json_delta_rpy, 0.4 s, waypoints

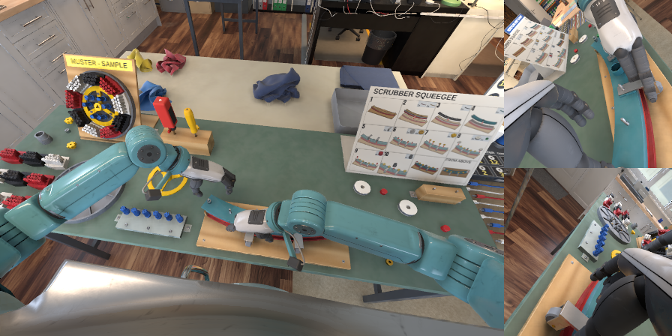R 277 42 93, 5 4 -100, 11 99 4, 70, tips 15 -11 123, 16 105 124, 6 43 79. L 364 153 143, 0 0 -100, -34 94 0, 62, tips 15 -8 125, 23 -85 126, 7 -85 126. Base. Camera 102 10 651, 57 8 -82, 14 -99 0

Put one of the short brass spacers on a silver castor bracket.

{"right": {"position": {"x": -0.2, "y": -13.2, "z": 3.0}, "grip": 0.65, "thumb": {"thumb_x": 1.0, "thumb_y": 7.2, "thumb_z": 0.7}, "index": {"index_x": -0.3, "index_y": -7.5, "index_z": 0.8}, "middle": {"middle_x": 0.7, "middle_y": -0.2, "middle_z": -4.1}}, "left": {"position": {"x": -0.2, "y": 0.3, "z": 0.1}, "rotation": {"roll": 0.2, "pitch": 0.2, "yaw": 0.0}, "thumb": {"thumb_x": 0.0, "thumb_y": -0.1, "thumb_z": 0.0}, "index": {"index_x": 0.0, "index_y": 0.1, "index_z": 0.0}, "middle": {"middle_x": 0.0, "middle_y": -0.2, "middle_z": 0.0}}, "base": {"forward": 0.1, "left": -0.6, "turn_left": 0.0}}
